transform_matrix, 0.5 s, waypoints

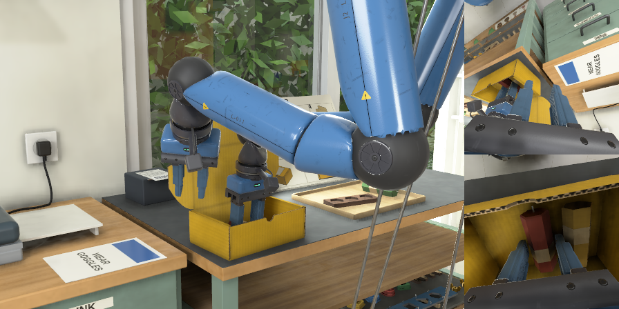R 481 5 890, 12 0 -99, 3 100 0, 45. L 384 222 1037, 40 -25 -88, 67 74 10, 30. Base. Camera -390 766 1283, 76 -63 -19, -64 -77 -1
right matrix: -0.992 0.026 0.120 0.481 0.026 1.000 -0.001 0.005 -0.120 0.002 -0.993 0.890; gripper: 0.045
left matrix: -0.625 0.670 0.400 0.384 0.629 0.736 -0.250 0.222 -0.462 0.095 -0.882 1.037; gripper: 0.030
base: 0.000 0.000 0.000

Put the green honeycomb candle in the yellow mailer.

right matrix: -0.992 0.026 0.120 0.481 0.026 1.000 -0.001 0.004 -0.120 0.002 -0.993 0.932; gripper: 0.049
